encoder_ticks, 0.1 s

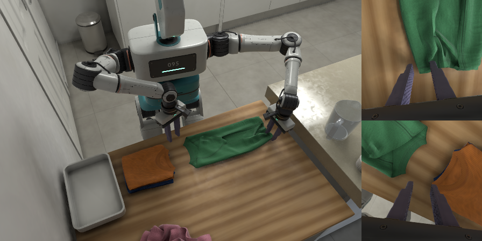R joints 124 19 -117 123 -74 62 64, 338 -52 912, 8 2 -100, 49 -87 2, 36. L joints 103 75 -115 103 -86 82 -48, 390 412 833, -10 -2 -99, -96 -25 10, 35. Torso joints 319. Base. Camera 1080 -177 1952, -61 13 -78, 24 97 -2
3456,2268,722,3451,1207,2749,2779,36,3217,2898,743,3225,1070,2982,1497,35,319,0,0,2048

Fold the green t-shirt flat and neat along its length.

3456,2267,722,3450,1207,2749,2779,36,3195,2893,737,3217,1060,2956,1495,35,319,0,0,2048
